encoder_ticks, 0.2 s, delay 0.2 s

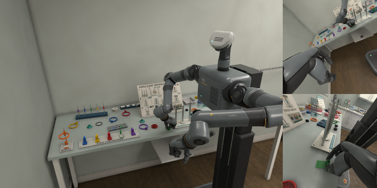R joints 20 68 -60 130 76 -100 -101, 258 -278 877, 2 -31 -95, -99 15 -6, 4, tips 16 32 123, 25 61 125, 6 44 68, -13 41 60. L joints 25 102 -27 120 128 -55 -49, 466 300 1107, -1 0 -100, -34 94 1, 16, tips 17 -23 124, 25 -68 124, 6 -43 75, -13 -40 67. Torso joints 767. Base. Camera 828 967 1754, -25 -88 -40, -95 30 -4
2272,2824,1367,3526,2918,911,903,4,16,32,123,25,61,125,6,44,68,-13,41,60,2330,3213,1744,3414,3499,1423,1486,16,17,-23,124,25,-68,124,6,-43,75,-13,-40,67,767,0,0,2048

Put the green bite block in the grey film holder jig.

2285,2867,1420,3572,2992,895,934,0,18,42,121,24,52,121,6,44,65,-13,42,57,2330,3212,1744,3413,3498,1422,1486,16,17,-23,124,26,-68,124,6,-43,74,-13,-40,66,767,0,0,2048
